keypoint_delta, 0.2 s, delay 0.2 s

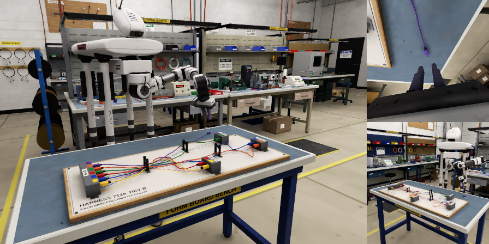R 137 329 1380, 20 94 27, -82 1 58, 21. Base. Camera 437, 0 25 97, 100 1 0

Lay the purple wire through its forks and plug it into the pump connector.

R507565507501500502501500501 B500500500
